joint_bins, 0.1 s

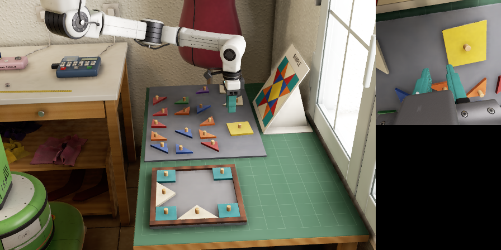R joints -51 68 86 74 -68 -87 -25, 868 86 808, 0 0 -100, 4 -100 0, 30. Torso joints 400. Base. Camera 653 -1467 1652, 3 86 -51, 100 -5 -3

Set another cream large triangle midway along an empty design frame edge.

127 129 125 115 126 130 139 81 128 128 128 128
